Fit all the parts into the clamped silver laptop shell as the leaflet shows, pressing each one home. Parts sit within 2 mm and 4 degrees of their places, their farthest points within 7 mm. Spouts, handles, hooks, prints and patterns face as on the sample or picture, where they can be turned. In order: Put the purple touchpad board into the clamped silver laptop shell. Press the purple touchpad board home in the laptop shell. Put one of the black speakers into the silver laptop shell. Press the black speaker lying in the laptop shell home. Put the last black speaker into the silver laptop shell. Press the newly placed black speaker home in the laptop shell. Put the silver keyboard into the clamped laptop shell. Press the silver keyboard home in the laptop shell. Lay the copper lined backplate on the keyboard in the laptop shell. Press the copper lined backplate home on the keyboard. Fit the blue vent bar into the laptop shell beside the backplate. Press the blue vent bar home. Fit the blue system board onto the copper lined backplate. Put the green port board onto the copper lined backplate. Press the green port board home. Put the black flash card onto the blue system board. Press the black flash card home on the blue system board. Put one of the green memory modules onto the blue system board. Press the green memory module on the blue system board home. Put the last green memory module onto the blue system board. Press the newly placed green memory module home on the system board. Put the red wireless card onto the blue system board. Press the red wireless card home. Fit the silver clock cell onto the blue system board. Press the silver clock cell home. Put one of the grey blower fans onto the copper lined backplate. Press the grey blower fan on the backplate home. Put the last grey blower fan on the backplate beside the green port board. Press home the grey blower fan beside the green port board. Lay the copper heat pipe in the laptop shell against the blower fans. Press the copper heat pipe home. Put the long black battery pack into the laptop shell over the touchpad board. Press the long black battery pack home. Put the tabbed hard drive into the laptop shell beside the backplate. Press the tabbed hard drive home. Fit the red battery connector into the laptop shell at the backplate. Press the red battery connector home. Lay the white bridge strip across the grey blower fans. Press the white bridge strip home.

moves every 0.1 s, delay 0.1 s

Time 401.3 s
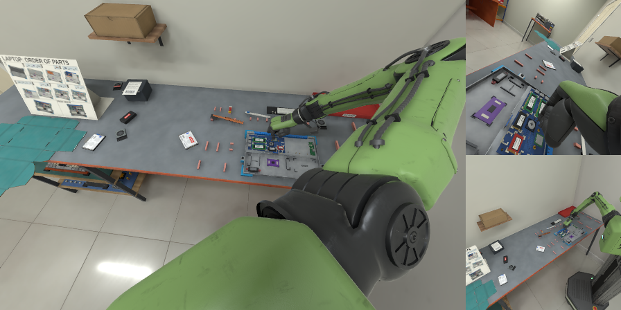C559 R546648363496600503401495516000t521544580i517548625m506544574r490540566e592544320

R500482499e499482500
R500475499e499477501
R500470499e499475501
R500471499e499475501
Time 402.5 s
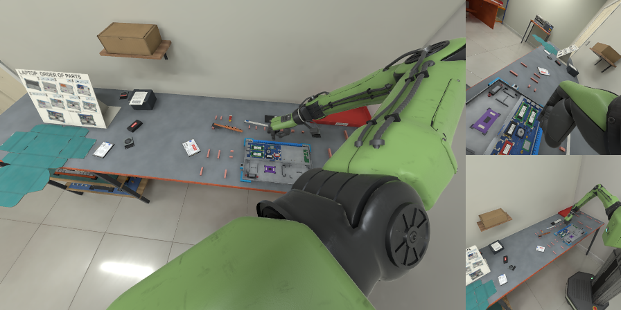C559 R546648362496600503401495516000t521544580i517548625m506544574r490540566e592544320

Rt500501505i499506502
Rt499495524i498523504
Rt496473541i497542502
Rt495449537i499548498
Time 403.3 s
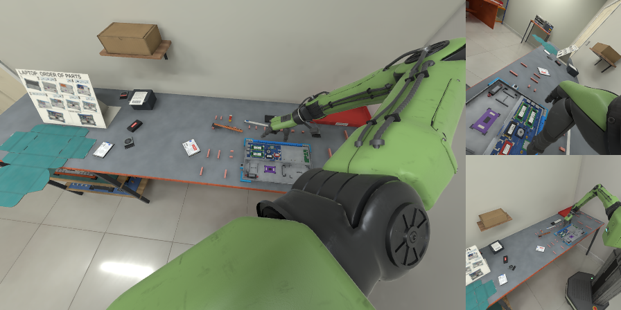C559 R546648363496600503401495516067t515491624i515603625m506544574r490540566e592544320

hold
hold
R499505495499504500500t500511502i500493501
R499510490499508500500t500516501i500488501
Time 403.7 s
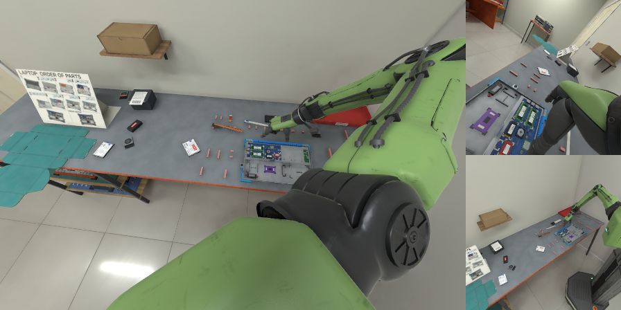C559 R546648362496600503401495516070t515488623i515603625m506544574r490540566e592545320

R499516485499513500500t500515499
R499518483499516500500t500510494
R498518482499518500500t500510488i500494490
R498516483499518500500t500509486i500490486
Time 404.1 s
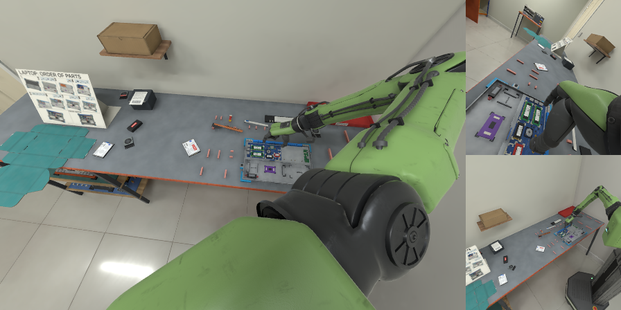C559 R546655356496600502406496535045t515507621i515590626m506544574r490540566e597550314

R498513485500518501500t500508493i500491491
R498512486500518501500t500510498i501488495m500500498r500500498
R499510487500518500500t500502497i500499498m501500500r501500500
R499509489500518500500t499498497i500501495m500500501r500500501
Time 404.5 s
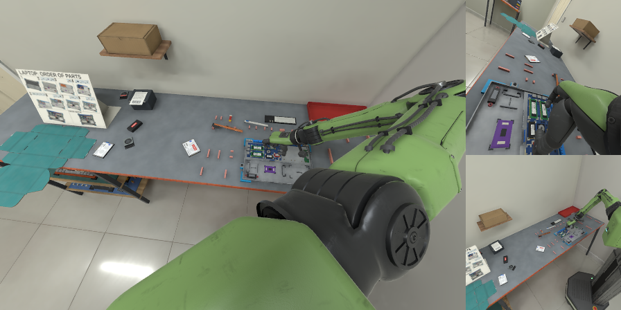C559 R545660351496600502417495555029t515517612i515578614m506544574r490540565e602556308

R499507490500519500500t501495497m500500501
R499506491500519500500i500502497
R500505491500519500500t501499500
R501504492501518500500
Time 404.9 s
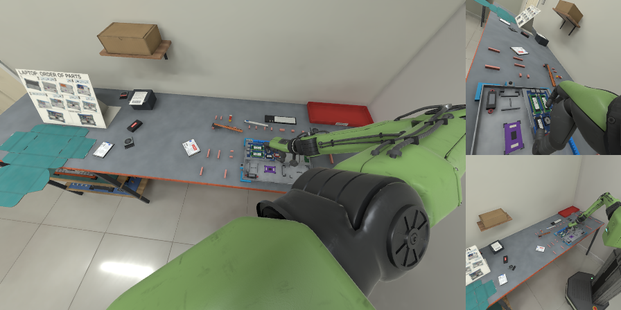C559 R545663346497600503436495577032t516515608i516579609m506544574r490540566e606565298

R501503492501519500500
R501502492500519500500
R502502492500519500500
R502501493500518500500
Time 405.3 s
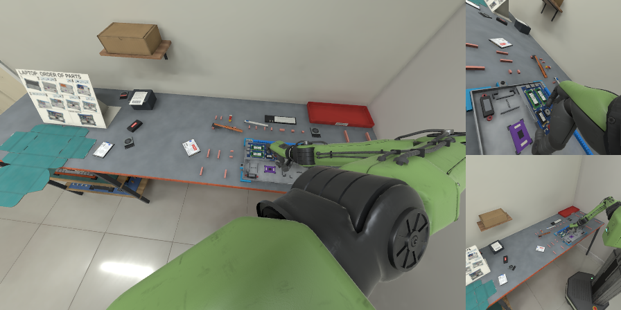C559 R546665343498600504459495591032t516515609i516579609m506544574r490540566e608574289

R501501492500519500500
R501500492499519500500
R502500491499519500500
R501500491499518500500
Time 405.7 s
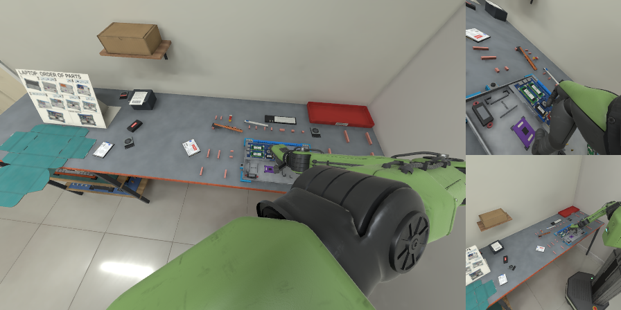C559 R546665340499600504482496598032t516515609i516579609m506544574r490540566e608581282

R500500490498518500500
R500500490498519500500
R499499489497519500500
R498499488497518500500
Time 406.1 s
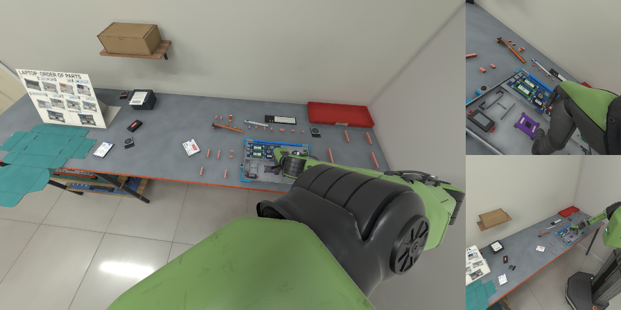C559 R547665336499600502512499599032t516515609i516579609m506544574r490540566e604594272

R498499489497515500500
R498500491497511500500
R499500495498506500500
hold
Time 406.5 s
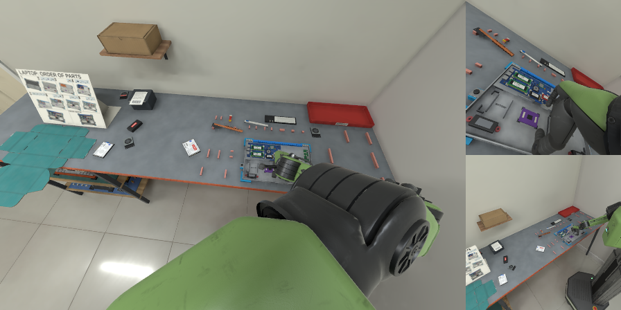C559 R546665332499600498531502595032t516515609i516579609m506544574r490540566e600600268

R500500500
hold
B500500501
B500500510
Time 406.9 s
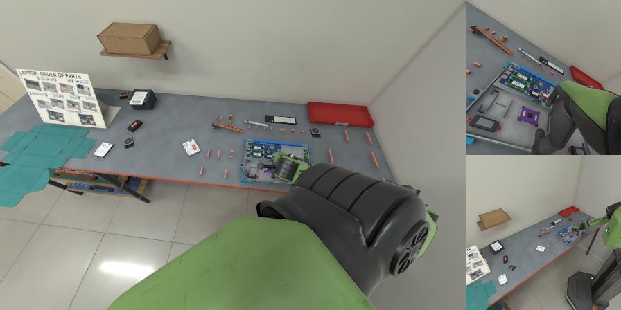C559 R546665331499600498531503595032t516515609i516579609m506544574r490540566e599601268

B500500527
B500500546
R498500501 B500500560
B500500566
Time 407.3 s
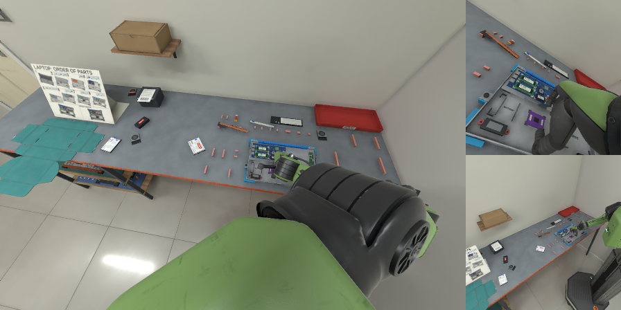C559 R546665332499600498531503595032t516515609i516579609m506544574r490540566e599601268

B500500565
B500500555
B500500540
B500500521
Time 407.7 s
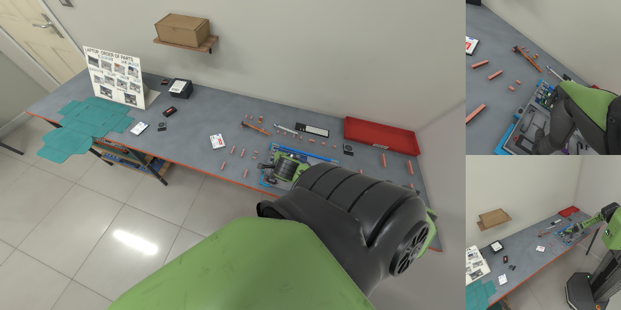C559 R546665331499600497531503595032t516515609i516579609m506544574r490540566e599601268

R501500500 B503500508
R502500499 B510500505
B519500511
B529500518
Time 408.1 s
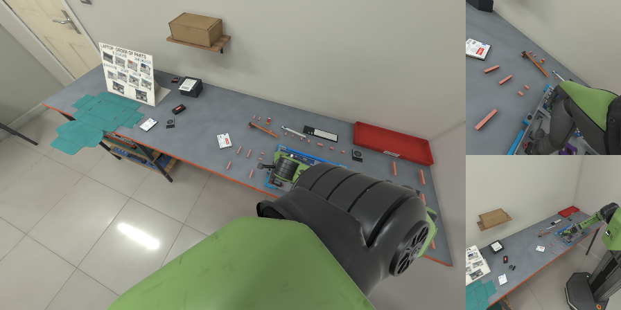C559 R546665332499600498531502595032t516515609i516579609m506544574r490540566e598600270

B538501525
R498500502 B546501531
R498500501 B553502535
B559502538
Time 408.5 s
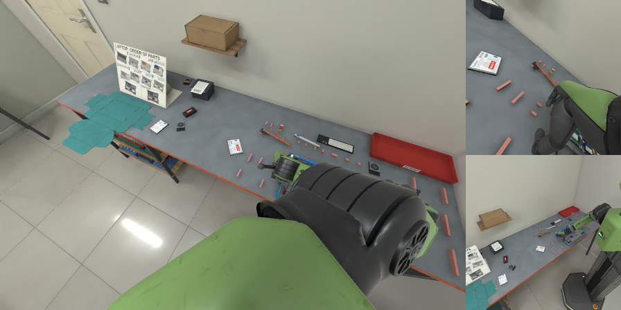C559 R546665332499600498531502595032t516515609i516579609m506544574r490540566e599600268

B565503542
B569503544
B572503546
B573503546
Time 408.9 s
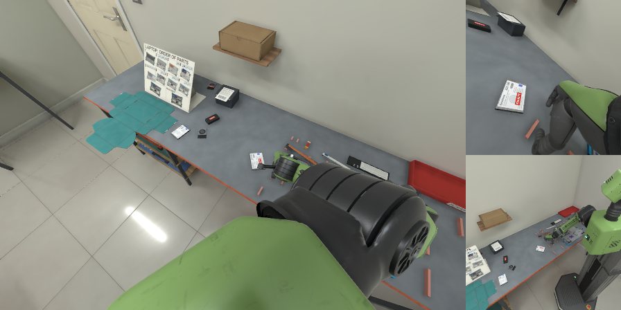C559 R546665332499600498531503595032t516515609i516579609m506544574r490540566e599601268

R499500500 B574503547
B574503547
B572503545
B569503544
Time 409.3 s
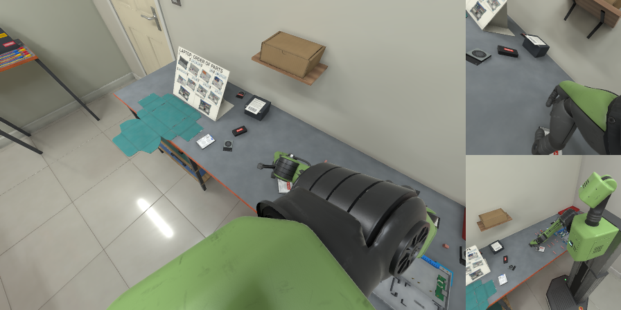C559 R546665331499600497531503595032t516515609i516579609m506544574r490540566e596601272

B564503541
B559502537
B552502532
B545502528
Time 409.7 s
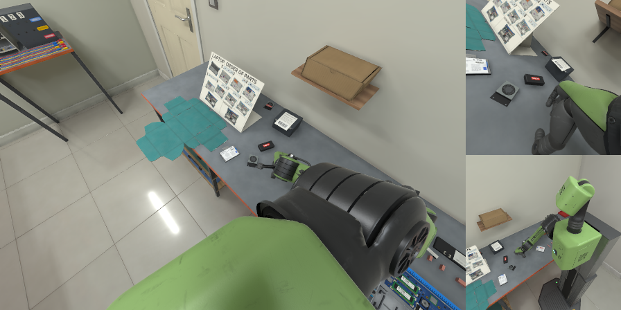C559 R546665331499600497531503595032t516515609i516579609m506544574r490540566e597601270

R501499499 B537501524
B529501516
B519501511
B509501506
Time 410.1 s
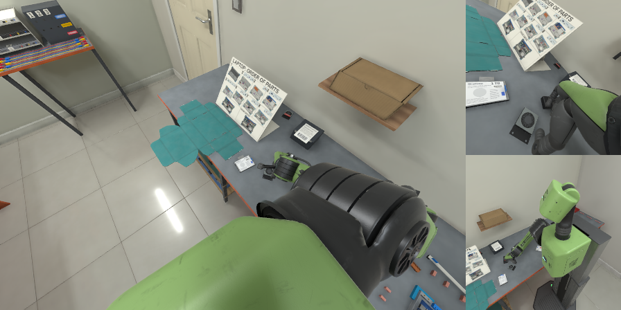C559 R546665331499600497531503595032t516515609i516579609m506544574r490540566e599601268

hold
hold
R501499499
hold
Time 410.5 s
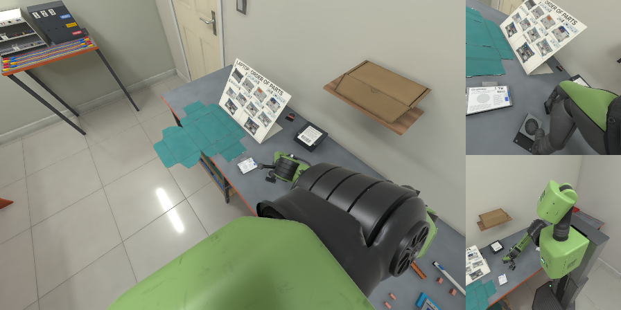C559 R546665332499600498531503595032t516515609i516579609m506544574r490540566e599601268

hold
hold
hold
B500500500
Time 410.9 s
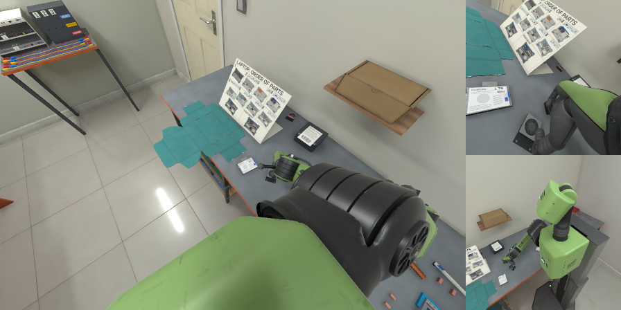C559 R546665331499600498531503595032t516515609i516579609m506544574r490540566e600601268

R500503500e500503500
R500511500e500511500
R500519500e499519500
R499524500e499524499
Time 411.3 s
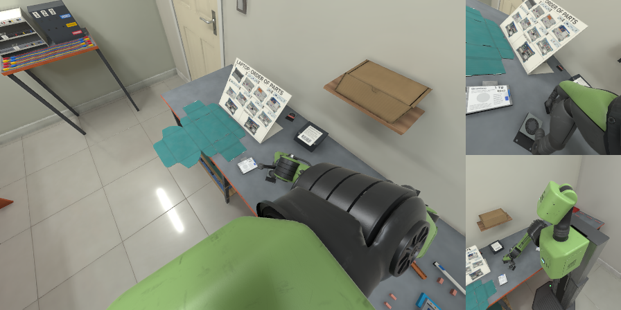C559 R546665331499600497531503595032t516515609i516579609m506544574r490540566e599602267

R499525500e499525499
R499522500e500523500
R500515500e502517502
Re502508502
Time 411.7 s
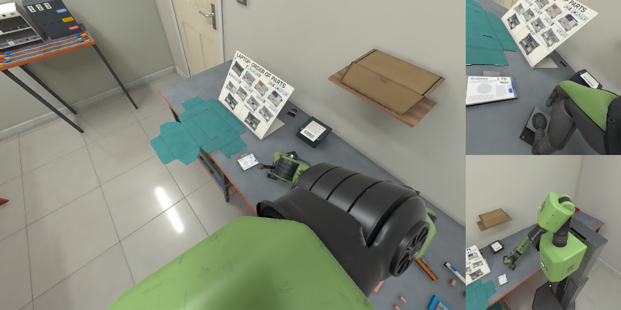C559 R546665332499600497531503595032t516515609i516579609m506544574r490540566e599602267

hold
hold
hold
hold
